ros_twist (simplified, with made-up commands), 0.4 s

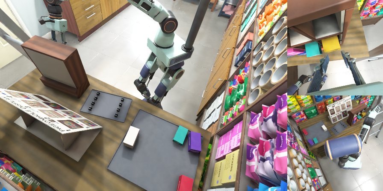R 679 -229 1026, 29 23 -93, 61 -79 0, 51. Base. Camera 669 684 1656, -35 -46 -82, -85 52 7

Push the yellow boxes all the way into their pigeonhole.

twist: {linear: {x: 0.001, y: 0.000, z: 0.000}, angular: {x: 0.00, y: 0.00, z: 0.00}}
gripper: {position: 0.030}
cmd_vel: {linear: {x: 0.000, y: 0.000}, angular: {z: 0.000}}
